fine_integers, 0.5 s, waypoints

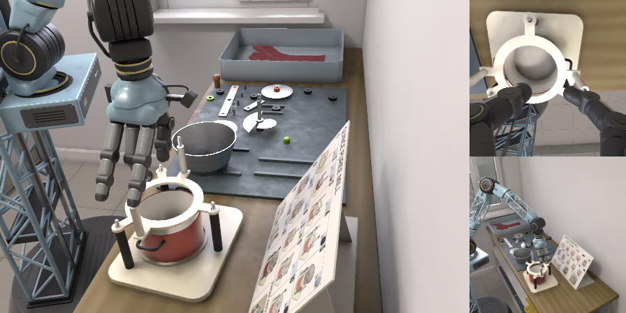R 393 -491 263, 0 -1 -100, -44 -90 0, 41, tips 0 -33 176, 30 124 158, 0 31 178, -30 124 157. Base. Camera 494 -1171 711, 6 83 -56, 99 -12 -7
39279,-49139,26304,30571,-7011,55,4054,0,-3304,17616,3034,12383,15783,0,3080,17816,-3034,12420,15745,0,0,0

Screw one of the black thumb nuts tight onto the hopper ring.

52375,-34360,22590,30705,-6668,52,4257,0,-3395,17646,3034,12517,15705,0,3190,17841,-3034,12503,15719,-17,0,-2
